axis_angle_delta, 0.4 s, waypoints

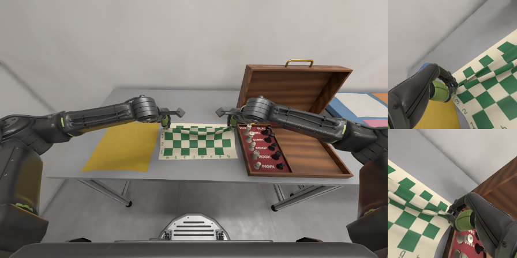R 500 -174 84, 1 0 -100, 100 -3 1, 0, tips 17 44 122, 23 58 125, 5 56 124, -10 43 56, -22 42 51. L 505 127 82, 1 0 -100, -100 3 -1, 0, tips 16 -45 122, 23 -54 124, 5 -53 123, -10 -43 56, -22 -41 51. Base. Head 0 49. Camera 101 0 530, 66 0 -75, 0 -100 0

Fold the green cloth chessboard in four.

right position: 0.2 0.4 1.4; thumb: 0.1 2.0 -1.0; index: -0.2 -1.2 -0.5; middle: 0.0 -1.0 -0.5; ring: 0.0 0.0 0.0; little: 0.0 0.0 0.0
left position: 0.2 0.4 1.5; thumb: 0.2 -2.0 -1.0; index: -0.2 1.1 -0.4; middle: 0.0 0.9 -0.4; ring: -0.1 0.1 0.1; little: 0.0 0.0 0.0
base: 0.0 0.0 0.0
